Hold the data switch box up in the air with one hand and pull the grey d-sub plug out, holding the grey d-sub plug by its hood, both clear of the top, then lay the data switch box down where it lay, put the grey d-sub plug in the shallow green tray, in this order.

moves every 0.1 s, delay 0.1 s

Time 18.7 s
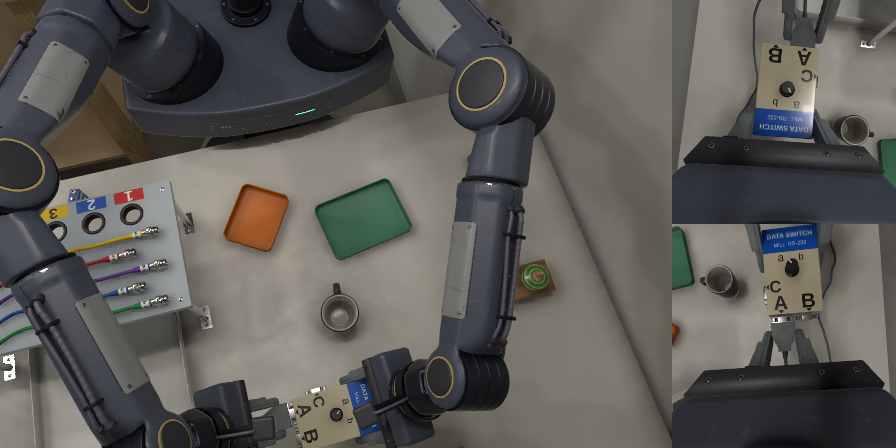C571 R482693246546588513528500404032e415622303 L509696249451586486472500596070e547625333

R484500496
R489498498
R489499498
R487499497500500498500
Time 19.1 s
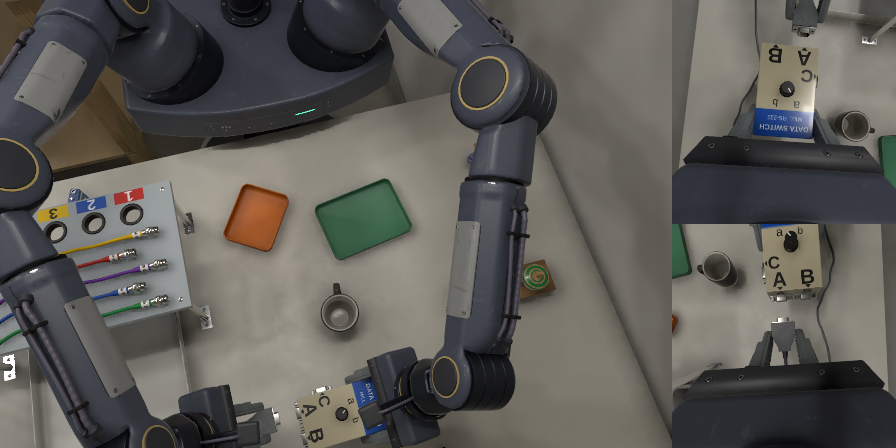C571 R477694244544589513528500404032e413622303 L511696249452587486472500596070e548625333

R487499498501500496500
R490500499501500496500
R494500500
hold
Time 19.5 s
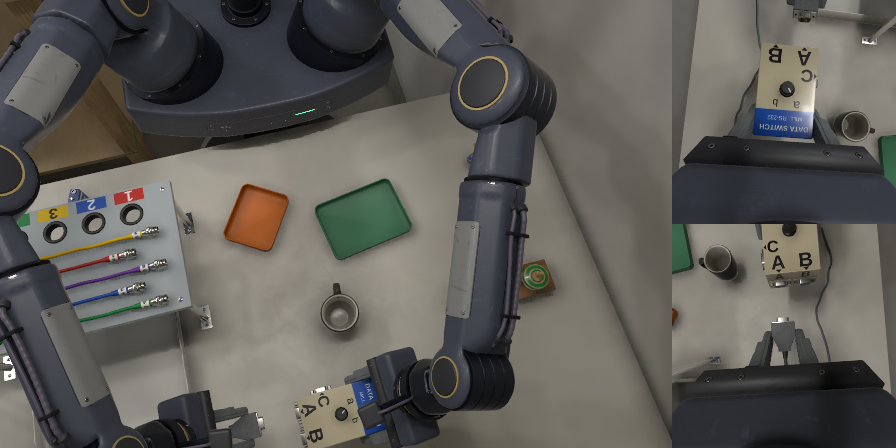C571 R472694242548587514528500404032e409623302 L511696249452587486472500596070e548625333

hold
hold
R500499501 L506508502500496501500
L514519503500491501500
L521531505500488500500
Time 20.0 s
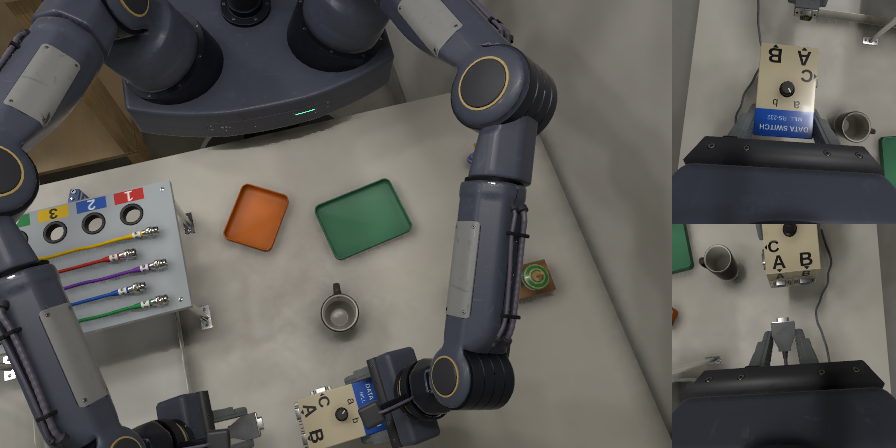C571 R471694242548587514528500404032e409624302 L512697249452587485469500595070e548625334

L523536505500487500500
L518538504500489500500
L510534503499493500500
L504524502499497500500
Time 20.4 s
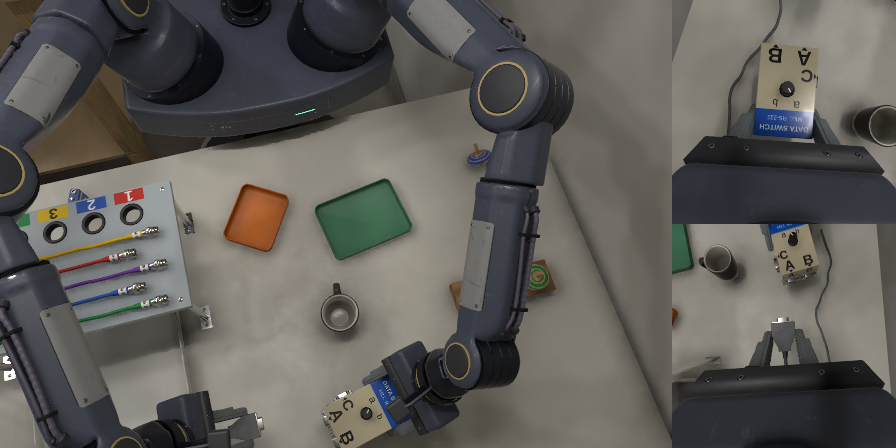C571 R472694242548587514528500404032e409624302 L520713250456587477453500588070e554629335

L502514502
hold
L500500501
hold
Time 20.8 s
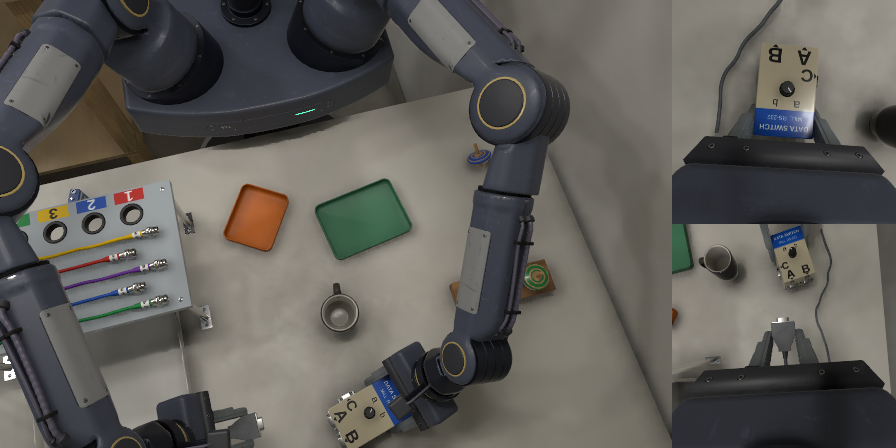C571 R472694242548587514528500404032e409624302 L521721251456586475451500587070e555633335

hold
L499500501500500500528
hold
hold
hold
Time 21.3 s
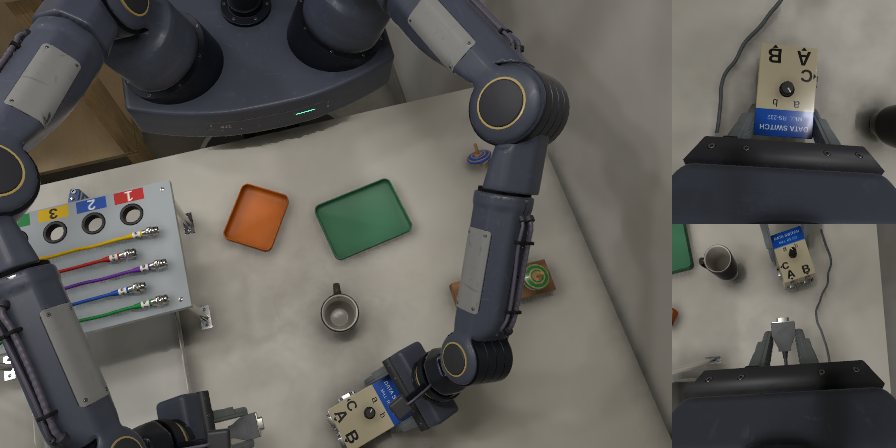C571 R472694242548587514528500404032e409624302 L521721251456586475451500587070e555634335

hold
hold
hold
hold
R506499512 L503490503
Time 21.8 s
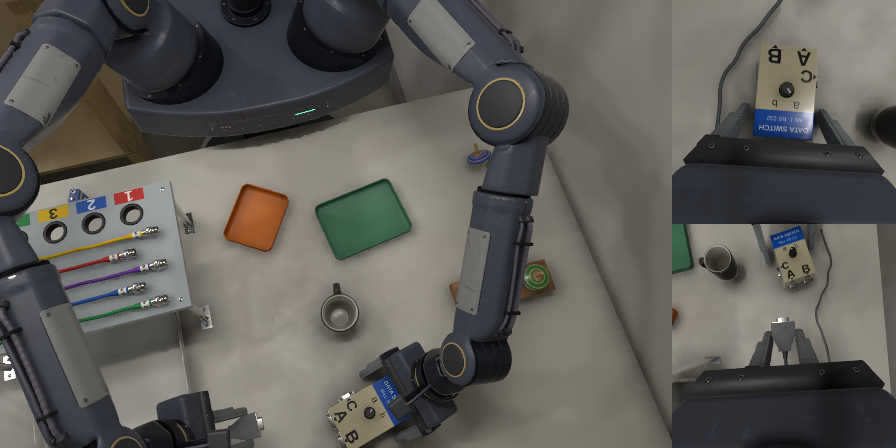C571 R472694242548587514528500404032e409624302 L521721251456586475451500587098e555634335

R513499524500499501500 L506479504
R520498535 L510468506
R525498542499499501500 L512461507
R526498545499498502500 L513458506
